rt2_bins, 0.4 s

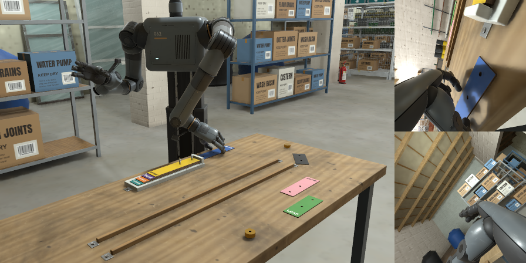R 473 -230 364, 86 51 6, 45 -81 36, 96, tips 17 -13 122, 29 106 123, 6 107 125, -18 107 121. L 315 235 10, -49 37 -79, -51 -86 -8, 36, tips 17 -10 113, 27 -82 114, 6 -44 75, -13 -40 66. Base. Camera 1753 456 525, -94 -20 -28, -20 98 -2

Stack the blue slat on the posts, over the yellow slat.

0 128 128 128 128 128 128 0 128 128 128 128 128 128 128 128 128 128 128 128 128 128 126 128 128 128 225 128 121 124 128 135 124 128 128 128 128 128 128 128 128 128
